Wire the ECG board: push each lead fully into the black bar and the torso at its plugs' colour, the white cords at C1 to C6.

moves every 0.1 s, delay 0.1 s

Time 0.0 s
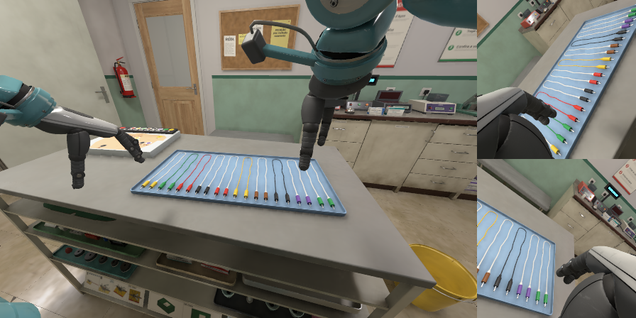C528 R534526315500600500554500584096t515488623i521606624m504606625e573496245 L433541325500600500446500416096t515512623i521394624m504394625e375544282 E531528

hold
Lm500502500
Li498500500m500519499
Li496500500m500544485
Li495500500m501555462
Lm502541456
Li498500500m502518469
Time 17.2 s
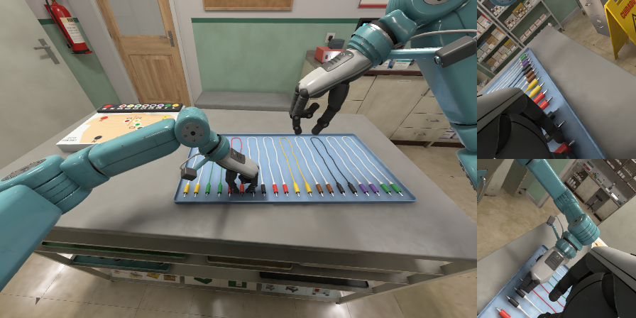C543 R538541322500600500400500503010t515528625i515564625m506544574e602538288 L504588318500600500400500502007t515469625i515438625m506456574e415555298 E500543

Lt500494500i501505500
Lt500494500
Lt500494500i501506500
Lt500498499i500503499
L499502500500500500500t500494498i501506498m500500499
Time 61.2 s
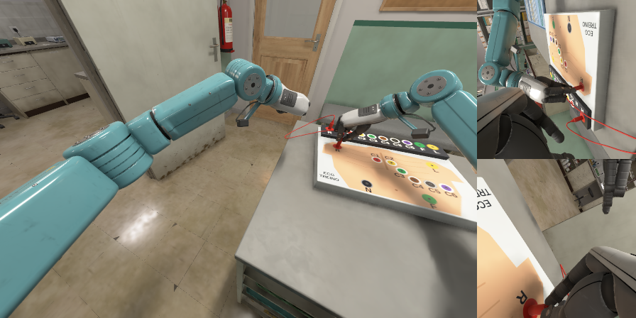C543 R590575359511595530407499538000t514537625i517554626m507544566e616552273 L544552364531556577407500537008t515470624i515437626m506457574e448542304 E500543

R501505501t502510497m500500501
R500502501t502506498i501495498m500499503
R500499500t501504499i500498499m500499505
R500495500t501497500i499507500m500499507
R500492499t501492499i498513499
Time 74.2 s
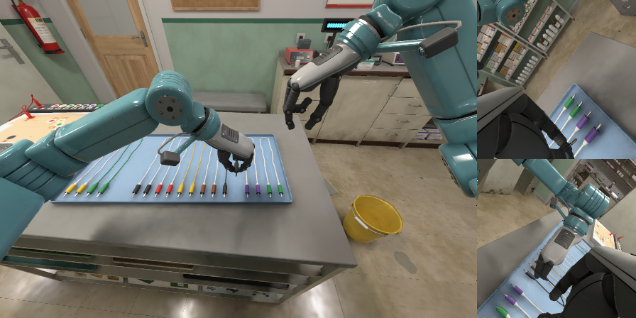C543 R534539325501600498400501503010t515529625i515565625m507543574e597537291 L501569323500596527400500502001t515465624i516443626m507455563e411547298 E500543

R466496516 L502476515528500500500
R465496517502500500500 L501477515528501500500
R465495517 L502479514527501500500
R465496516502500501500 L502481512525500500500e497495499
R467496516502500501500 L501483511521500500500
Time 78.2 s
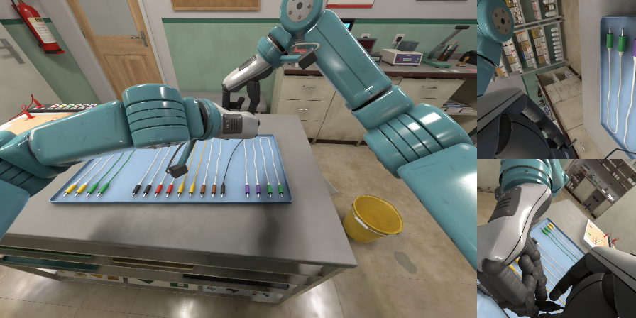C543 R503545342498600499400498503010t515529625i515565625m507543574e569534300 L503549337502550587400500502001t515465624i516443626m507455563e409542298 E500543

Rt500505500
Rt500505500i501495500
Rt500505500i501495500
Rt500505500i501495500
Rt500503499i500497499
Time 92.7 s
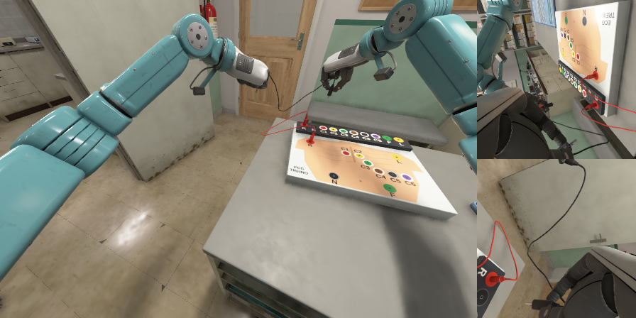C543 R579541382534584542424499564000t517536624i517558625m507545563e600533289 L518537375529556577407500536001t515465624i516443626m507455562e435536304 E500543

hold
hold
hold
hold
hold
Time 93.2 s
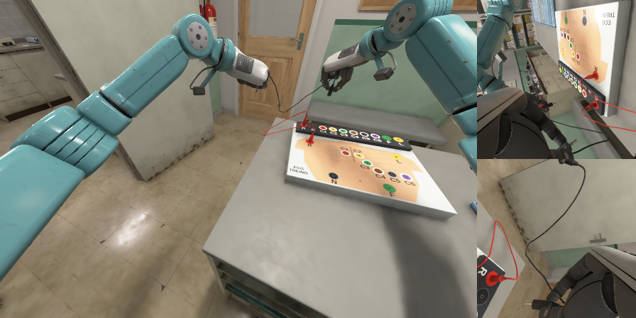C543 R579541382534584542423499564000t517536624i517558625m507545563e600533289 L518537375529556577406500535001t515465624i516443626m507455562e435535304 E500543

hold
hold
R500507502 L505507501
R500516504501499499500 L512515502500499500500
R501526506 L518523503
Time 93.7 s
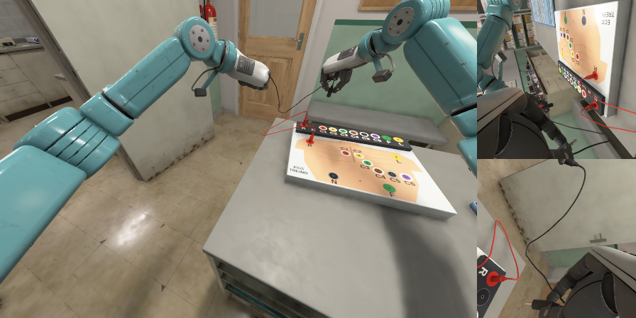C543 R579543383534584542423499564000t517536624i517558625m507545563e600533289 L519539375529556577406500535001t515465624i516443626m507455562e435536304 E500543

R501533507502499499500 L519525503500499500500
R499538507502499499500 L515521502
R498540506 L510513501501499500500
R498535504501499500500 L505506500
R498528503
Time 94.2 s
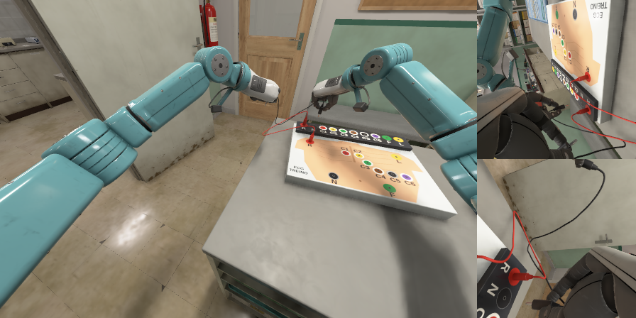C543 R579562386535583544422499563000t517536624i517558625m507545563e601543288 L526549376528556578406500534001t515465624i516443626m507455562e441541304 E500543

R498518502
R498510501 L500500500t502489497
R499504500
hold
hold
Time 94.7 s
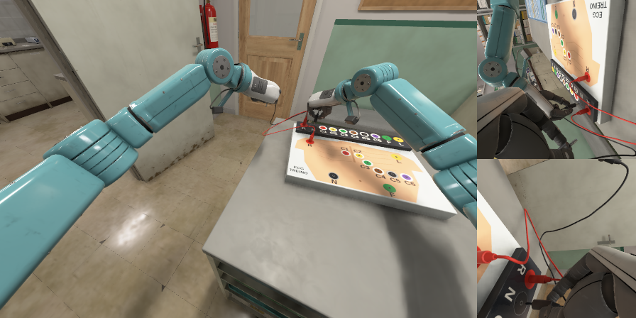C543 R578569387534582545422498562000t517536624i517558625m507545563e601548287 L527549376528556578406500534001t516465624i516443626m507455562e441541304 E500543

R500500500
hold
hold
R500502500498500500500
R500503500497500501500
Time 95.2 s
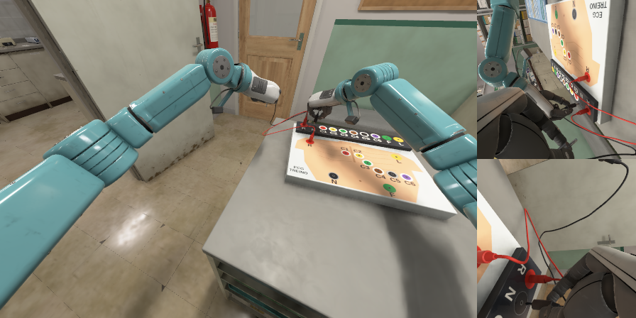C543 R578569387534582545422498562000t517536624i517558625m507545563e601548287 L527549376528556578406500534001t516465624i516443626m507455562e441541304 E500543

R500504500
R500505500
R500506500
R500506500
R501507499
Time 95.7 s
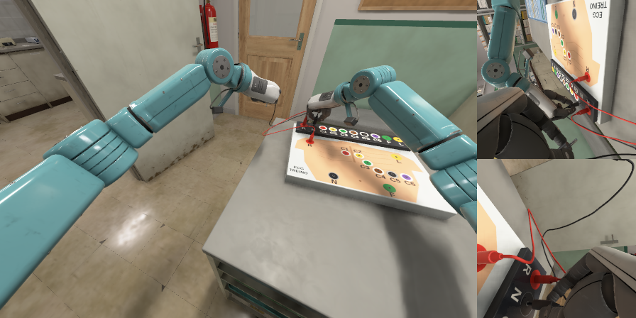C543 R578571387533584543422499562000t516536624i517558625m507545563e601548288 L527549376528556578406500534001t516465624i516443626m507455562e441541304 E500543

R501508499
R501507500
hold
R501504500
hold
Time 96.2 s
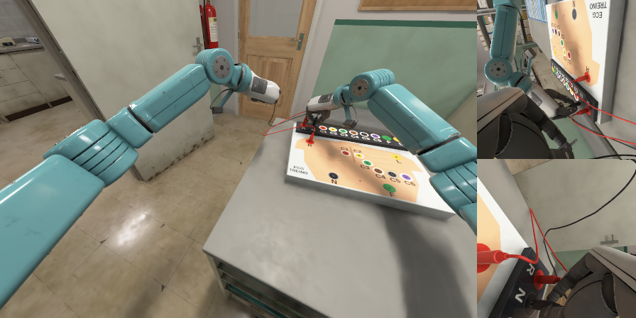C543 R578572387533584543422499562000t516537624i517558625m507545563e601549287 L527549376528556578406500534001t516465624i516443626m507455562e441541304 E500543

hold
hold
hold
Rt504515495
Rt503510497i501491497
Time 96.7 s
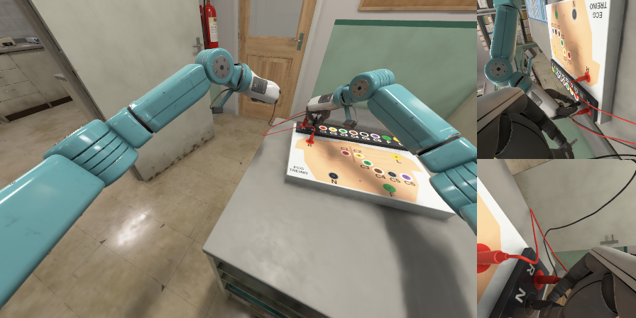C543 R578572387533584543422499562000t516537624i517558625m507545563e601550287 L527549376528556578406500534001t516465624i516443626m507455562e441541304 E500543

R501502500t500502499i500498499
R501499501497500501500t500499500i500501500
R501496502492500505500t500498500i500501500
R501492503488500509500t500498500i500501500
R502491503486501510500i500501500
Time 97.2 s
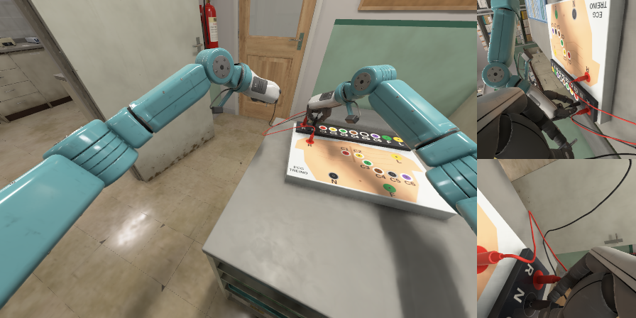C543 R578572387529588537422500562003t516534624i516560625m507545563e599548289 L527549376528556578406500533001t516465624i516443626m507455562e441541304 E500543

R501493502487500509500
R499496501492500505500t500498500m500500502
Rt499498500i499501500m500498504
Rm499498508
R501500500500500500500t499504500i499497500m499499510
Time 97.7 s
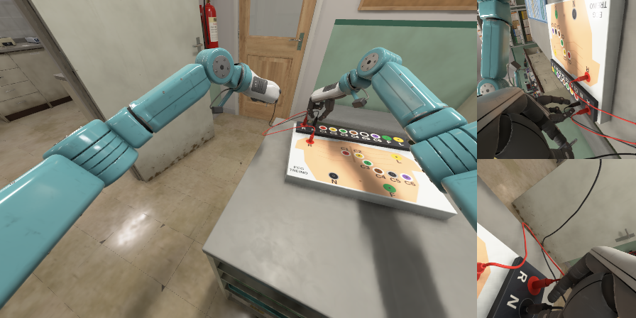C543 R578569387519595523422500563006t516532624i516562625m507544566e589539295 L527549376528556578406500534001t516465624i516443626m507455562e441541304 E500543

Ri500496500
Rt500505500i501495500
Rt500504500i501495500m500500501
Rt500504500i500495500
Rt500500499i500498500
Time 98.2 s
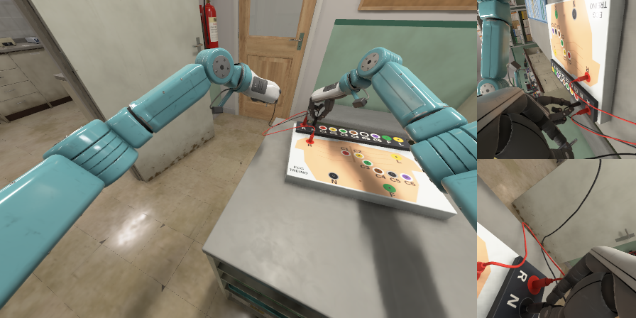C543 R578569387519595523422500563000t515537624i516557626m506544575e589539295 L527549376528556578406500534001t516465624i516443626m507455562e441541304 E500543

Rt501504498i501496498m500500499
Rt501508497i501492496m500500497
R500501500t501511497i502491496
R500503499t501510497m500500497
R501506499m500500497
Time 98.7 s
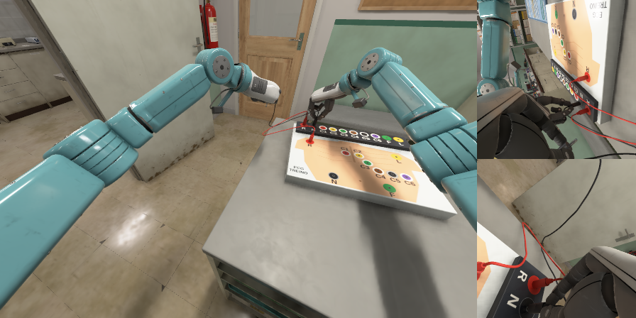C543 R578569387519595523422500563000t515538624i517555625m506544572e589539295 L527549376528556578406500534001t516465624i516443626m507455562e441541304 E500543

R501509499i501491497m500500497
R502512499m500500497
R502514499m500500497
R502515499
R502515500m500500497
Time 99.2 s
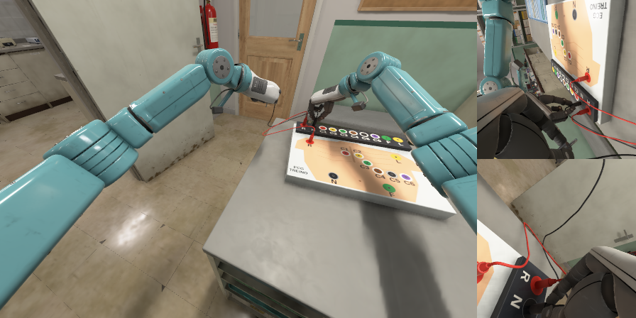C543 R578571387519595524422499563000t514538624i516556625m506544568e591541294 L527549376528556578406500534001t516465624i516443626m507455562e441541304 E500543

R501513501
R502512500t502507498i501492497m500500497
hold
Rt503509497i502491497m500501498
Rt503505499i501495499m500501500
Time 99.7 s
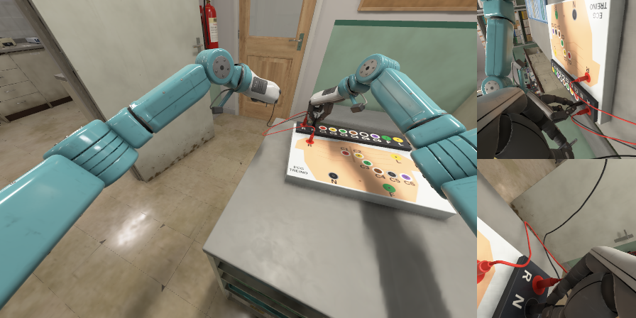C543 R578572387519595525422499563000t513538624i516555625m506544564e591541294 L527549376528556578406500534001t516465624i516443626m507455562e441541304 E500543

hold
Rm500500503
hold
hold
R502508500
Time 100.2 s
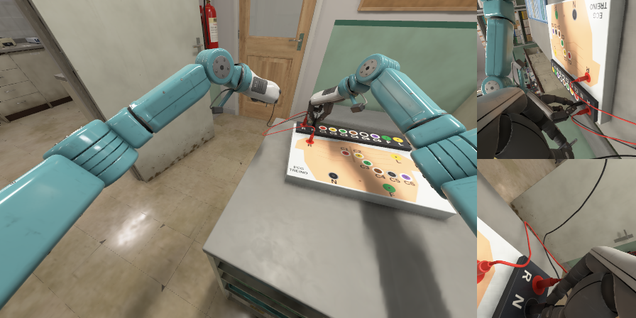C543 R578572387519595525422499563000t513538624i516556625m506545566e591541294 L527549376528556578406500534001t516465624i516443626m507455562e441541304 E500543

R501505500t502504499i501496499
R500502500t500501500i500498500
R500499500t500499500i500501500
R500496500t500499500
R499492499t500498500i500502500
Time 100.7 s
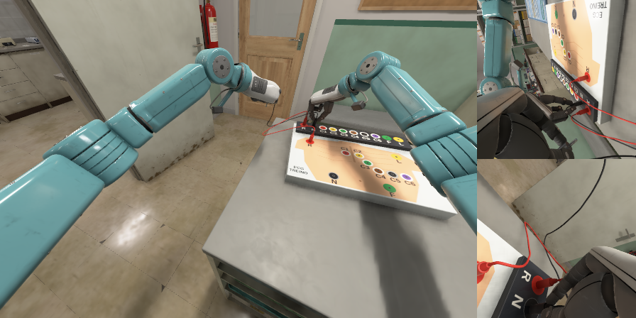C543 R578571387519595523422500563000t513537624i516557626m506545566e590540294 L527549376528556578406500534001t516465624i516443626m507455562e441541304 E500543

R499488498t500497500i500502500
R499486498t500494500i499506500m500499501
R499478497t501494500i499506500m500500502
R499468494i499505500m500500502
R504456489m500500502
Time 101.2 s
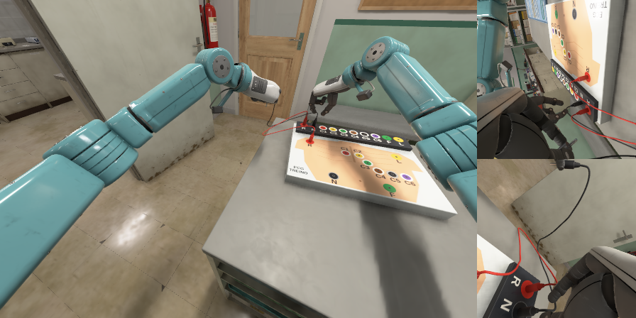C543 R577564386519595523422500563006t514531624i516561625m506544567e590537294 L527549376528556578406500534001t516465624i516443626m507455562e441541304 E500543

R506448485t501499500m500500502e506471497 L499500499
R496448480499497501500i500501500m500500502e506472495 L495500492500498500500t500489497i501510497
R481454474497493501500m500500502 L490501483500496500500
R463470471495490501500m500500502 L484501472501494499500
R450485470494487502500m500500502 L480501464502492499500
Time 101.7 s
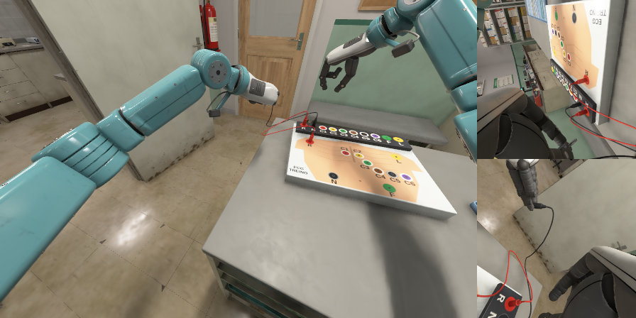C543 R573537375517596522418501557010t515529624i516564625m506544571e593525292 L524549372525555580405500530000t515464624i516443626m507455562e436542304 E500543

R443496470493486502500m500500502 L478501461502491500500
R442499471493486502500 L479500461501491500500
R441500472493486503500m500500502 L478501460501491500500
R441501472493486503500 L478501461501491500500
R441501472494486502500m500499501 L480500464501491499500
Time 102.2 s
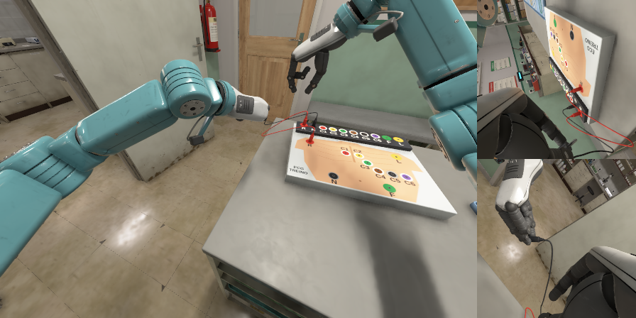C543 R542535360508599514406503535010t515529624i515565625m506544574e587526295 L511549351512552585401500514000t515464624i516442626m507455562e418547300 E500543

R442500472494486502500e474500507 L482500468501492500500
R444500472494486502500e473498506 L486500476501494500500
R448500474494487503500e475494505 L491500485501496500500
R456501479495489502500e478493503 L496501493
R465500484496492502500e481495502
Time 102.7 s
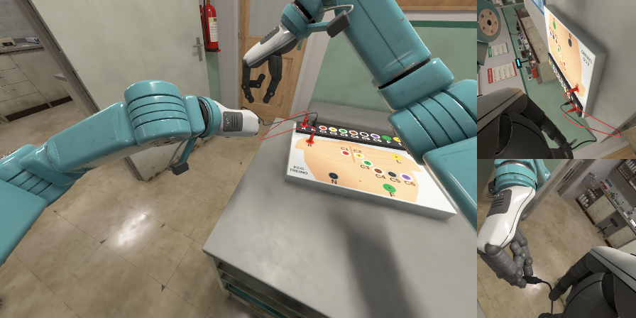C543 R513535346502600505401502511009t515529624i515565625m507543574e574526299 L503549338503550587400501503000t515464624i516442626m507455562e411549298 E500543

R475500488497495501500
R485500492498496501500
R493500496
hold
hold
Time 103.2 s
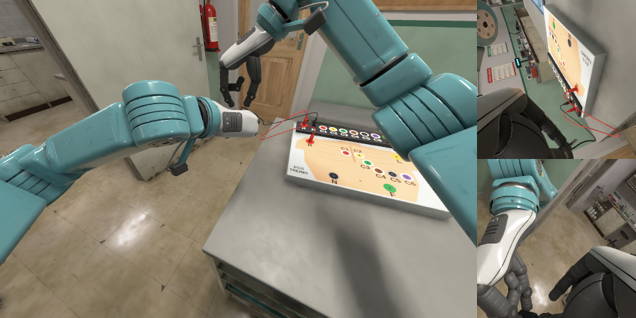C543 R503535342501600502400501503009t515529624i515565625m507543574e566524300 L503549338503550586400500503000t515464624i516442626m507455562e411549298 E500543

hold
R502506501499501502500
R503512502498502503500
R503517502498503504500
R502518502498502504500
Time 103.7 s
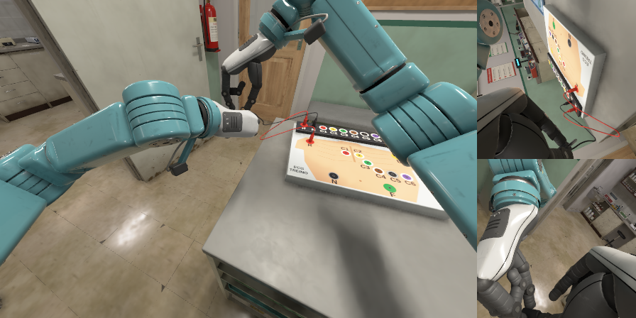C543 R503538342498600500400498505009t515529624i515565625m507543574e568527300 L503549338503550586400500503000t515464624i516442626m507455562e411549298 E500543

R502516501
R500513500
R499509500500501500500
R500505500
R500502500
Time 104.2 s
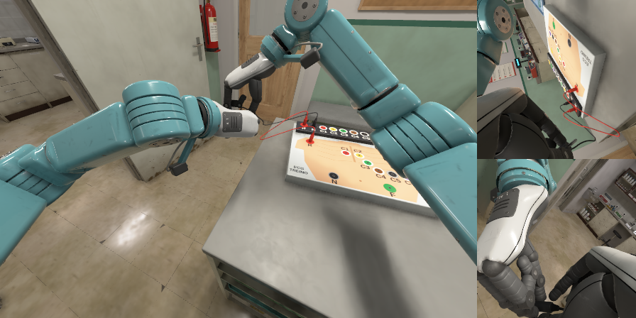C543 R503545342495600499400495507009t515529624i515565625m507543574e571534300 L503549338503550586400500503000t515464624i516442626m507455562e411549298 E500543

hold
hold
Rt500504500i500495500
hold
Rt500504500i500495500
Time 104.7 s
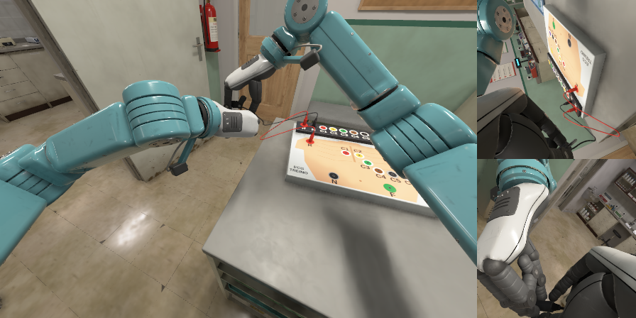C543 R503545342495600499400495507007t515531624i515562626m507543574e572534300 L503549338503550586400500503000t515464624i516442626m507455562e411549298 E500543

Rt500504500i500494500
Ri501494500
Rt500501500i500499499
Rt501505498i501493497m500500499
Rt501511496i502488495m500500497
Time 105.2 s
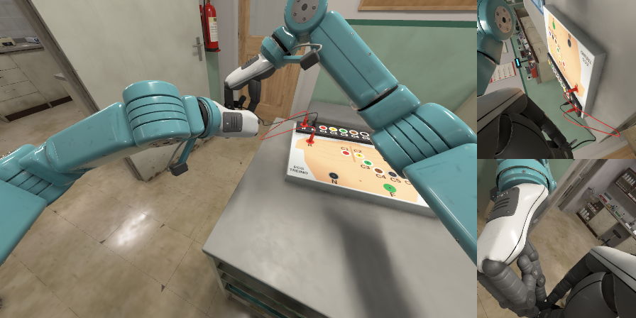C543 R503545342495600499400495507002t515534624i516558626m507543574e572534300 L503549338503550586400500503000t515464624i516442626m507455562e411549298 E500543

Rt502515495i503484494
Rm500500497
Rm500500497
Rm500500497
Rm500500497
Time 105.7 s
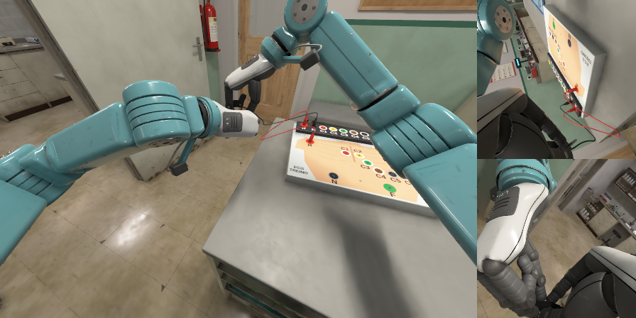C543 R503545342495600499400495507000t515535624i516557625m507544570e572534300 L503549338503550586400500503000t515464624i516442626m507455562e411549298 E500543

hold
Rm500500497
Lt501493497i501509497
Rm500500497 Lt500497499i500503499
Lt500501500i500499500
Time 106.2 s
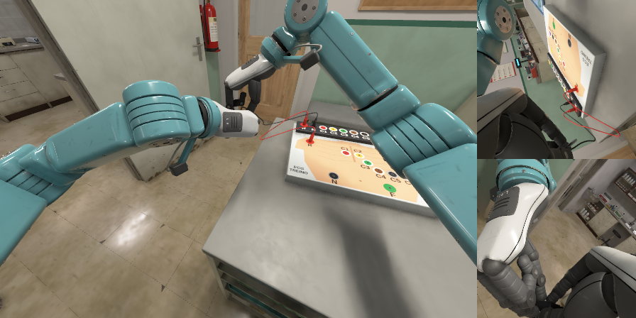C543 R503545342495600499400495507000t515535624i517557625m507544566e572534300 L503549338503550586400500503000t515464624i516442626m507455562e411549298 E500543

Lt500501500i500499500
Rm500501498 Lt500502500i500499500
Lt500503500i500498500
Lt500506500i499494499m500500502
Lt500504500
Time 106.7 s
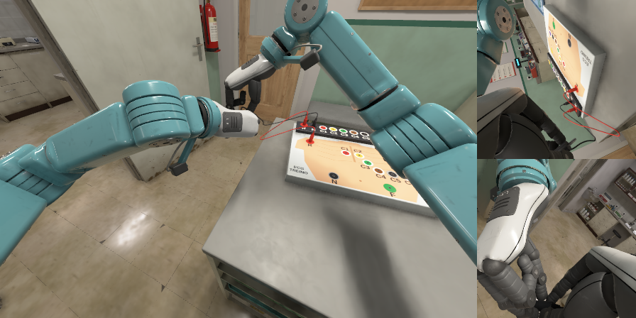C543 R503545342495600499400495507001t515535624i517557625m507545563e572534300 L503549338503550586400500503004t514466624i516439626m507455562e411549298 E500543

Li500497499m500501507
Li500500499m500503506
L500500499t501500500i500501500m499501507
L500497495i500501500m499499504
L500494490m499499504e500492501
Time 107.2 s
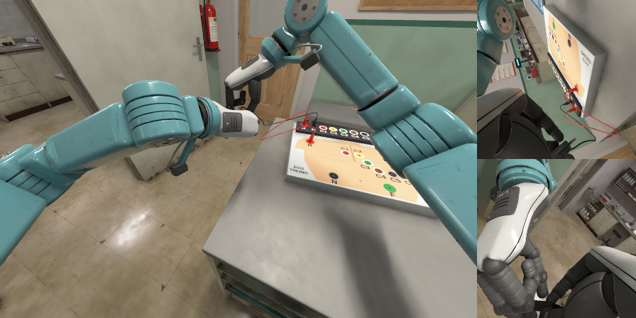C543 R503545342495600499400495507001t515535624i517557625m507545563e572534300 L503549338503550586400500503009t515470624i515435625m506457571e411549298 E500543

L500490483i500501500m500500502
R501500500 L496488479m500500502
R505501499501500500500 L484489482
R511502497503501499500 L473493488
R521504494505502499500 L471497494
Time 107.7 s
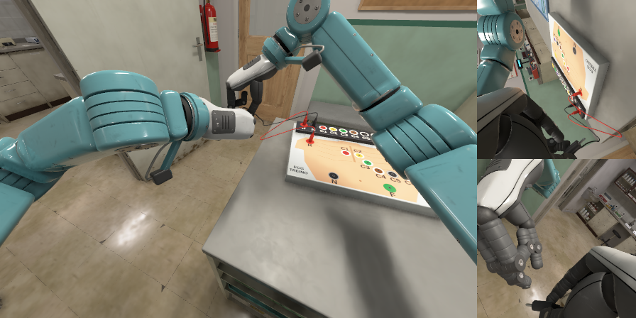C543 R505545342495600500400495507001t515535624i517557625m507545563e573535300 L498543329503550587400500503009t515470624i515436625m506456574e409545297 E500543

R531507491507504498500 L479499499
R543509489509505497500 L498502503499504501500
R551511486511506497500 L516505507498509501500
R556512485512506497500e557513471 L531509511498514501500
R558513484513506496500 L540511513498517500500
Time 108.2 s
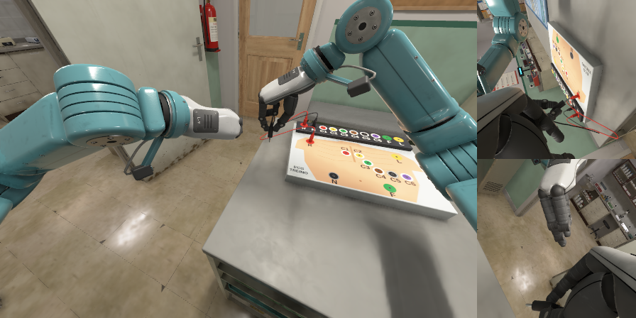C543 R526550337500599517401498515001t515535624i517557625m507545563e593542293 L496545330510552585401500512009t515470624i515436625m506456574e402545293 E500543

R559513484513507496500 L546512514497520500500
R560514484513507496500 L547513515497521501500
R560514484513507496500 L542511514498519501500
R558515484513507496500 L534508511499515500500
R551520486512506496500 L523505508499511500500
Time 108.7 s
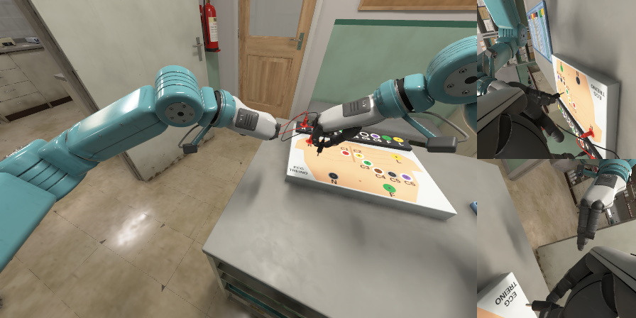C543 R557557328511591541404499528001t515535624i517557625m507545563e621547268 L520551337537556574411499545009t515470624i515436625m506456574e415547299 E500543

R541525490510505497500 L515504505499507500500
R523529495 L507502502
R507529500502501499500
R499522502
R498513501
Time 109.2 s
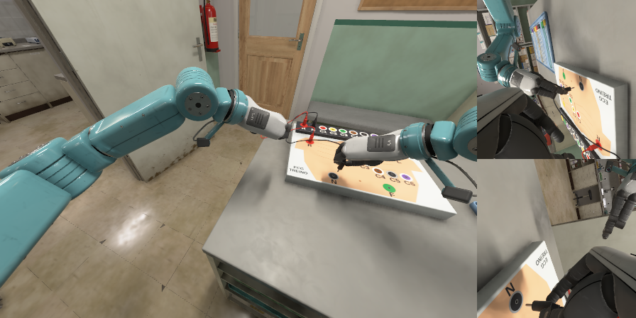C543 R572570325517585550406500533001t515535624i517557625m507545563e632545244 L526552338543556570415500552009t515470624i515436625m506456574e422548301 E500543

R499505500 L500500500
Rt503514495i502486495
hold
hold
R500501501
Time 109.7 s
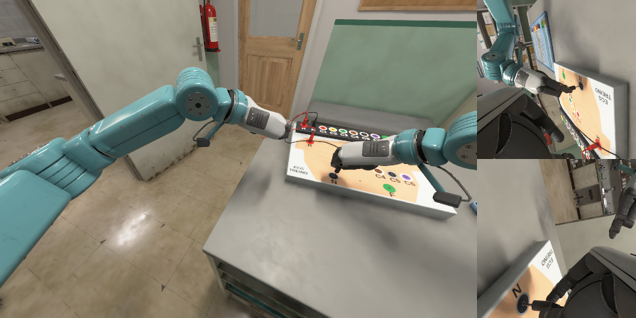C543 R571573325518585550406500533000t516535624i517557625m507545563e632546243 L526553338543556571415500552009t515470624i515436625m506456574e422548301 E500543

R499502501499500501500
R499503501
R499505500
R500506500
R501506500
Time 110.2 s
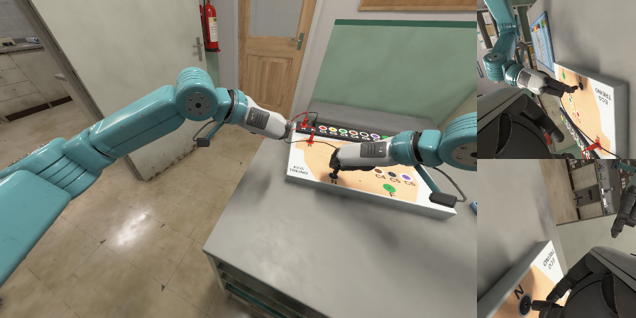C543 R571574326517585549406499533000t516536624i517557625m507545563e632547244 L526553338543556571415500552009t515470624i515436625m506456574e422548301 E500543

R501506500
R500507500
R500507499
hold
hold
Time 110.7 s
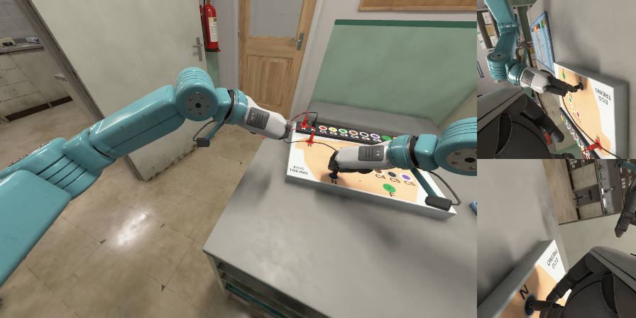C543 R571576326517585550406499533000t516536624i517557626m507545563e632547243 L526553338543556571415500552009t515470624i515436625m506456574e422548301 E500543

hold
R500502500t502510497i501489496
R500500501498500500500t501503499i501496499
R501496502493500502500t500499500i500501500
R501493502488500504500t500499500i500501500
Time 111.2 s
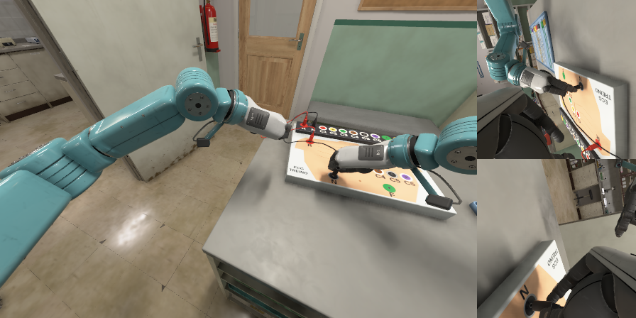C543 R571576326516586548406499533001t516535624i516558626m507545563e632547243 L526553338543556571415500552009t515470624i515436625m506456574e422548301 E500543

R501491503485500505500t500499500i500502500e493502520
R501493502485500504500t500499500
R500496502490500502500t500499500
Ri500502500m500499503
Ri499502499m500500504
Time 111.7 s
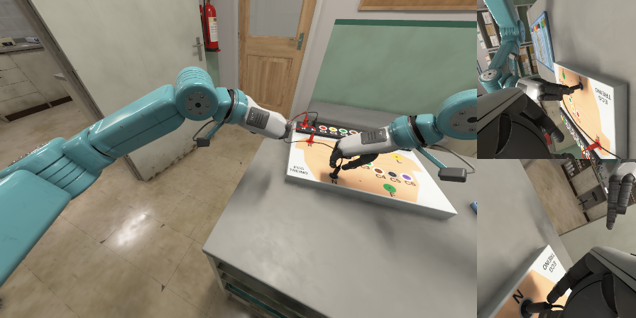C543 R571573326510595528406500533004t516533624i517560626m507545563e629548252 L526552338543556571415500552009t515470624i515436625m506456574e422548301 E500543

R501500499t499501501i499496500m499499511
Rt499503501
R500500500t499504500
Rt500506500i501493500
Rt500506500i501494500
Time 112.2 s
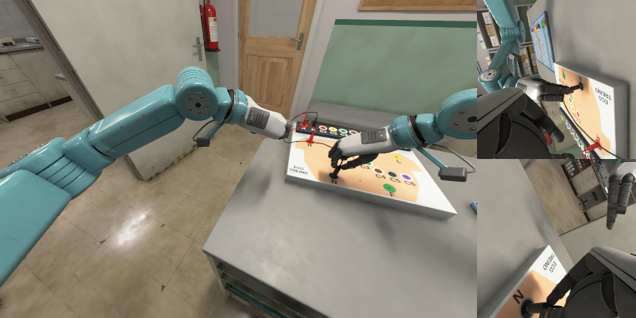C543 R571573326510595528406500533000t515536625i516557626m506543574e629549252 L526552338543556571415500552009t515470624i515436625m506456574e422548301 E500543

Rt501502500i501496499
Rt501505498i501493497m500500499
Rt501509496i501490496m501500497
Rt501511496i502489496
R500503500t501512496i502488496m500500497
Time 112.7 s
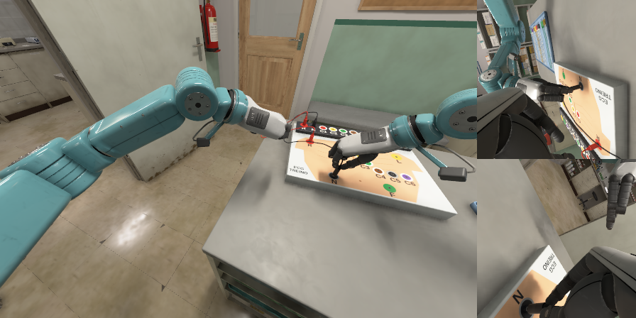C543 R571573326510595528406500533000t515537624i516555626m506543572e629549252 L526552338543556571415500552009t515470624i515436625m506456574e422548301 E500543

R501505500m500500497
R502508499m500500497
R502512499
R502513499t502510497i502490496m500500497
R502514499t502507498i502492497m500500497
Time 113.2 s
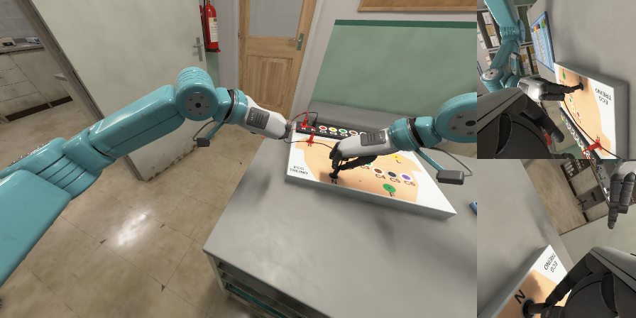C543 R571574326510595529406500533000t514537624i516555626m506543568e630549251 L526552338543556571415500552009t515470624i515436625m506456574e422548301 E500543

R502511500
R501512500
hold
R502512499m500501501
hold
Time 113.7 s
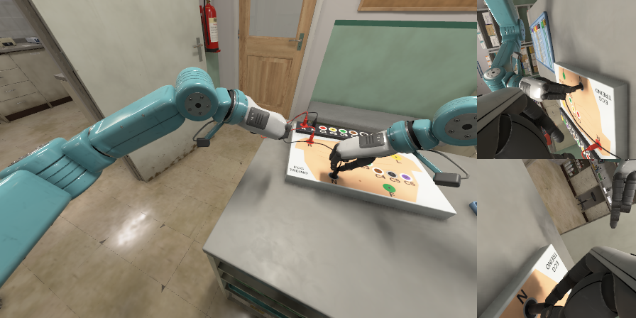C543 R571575326510595530406499533000t514537624i517555626m506544566e630549251 L526552339543556571415500552009t515470624i515436625m506456574e422548302 E500543

hold
R501509500
R501505500t502506498i501494498
R500502501t500502500i500498500
R500499501t500499500i500501500 L500500500
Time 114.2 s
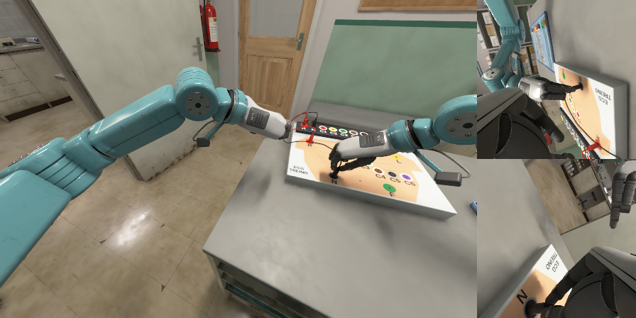C543 R571575326510595529406500533000t514537624i517555626m506544567e630549251 L526552338543556571415500552009t515470624i515436625m506456574e422548301 E500543

R500496500t500499500i500501500 L496499496496498501500
R499492499t500498500i500502500 L490498492490495503500
R499489498t500497500i500502500 L484497486485493504500
R499486498t500494500i499507500m500500502 L479496482481491505500
R499478498t501494500i499508500 L476496480477489506500
